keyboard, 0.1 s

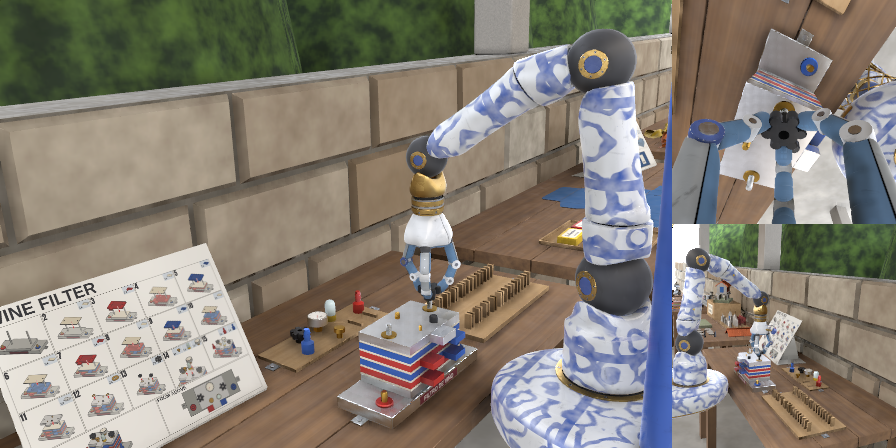R 153 461 1137, 0 100 1, 70 0 -71, 28, tips 0 -22 145, 19 11 145, -19 11 145. Base. Camera 630, -1 28 96, 100 5 0

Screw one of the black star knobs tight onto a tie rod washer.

> f4 x15
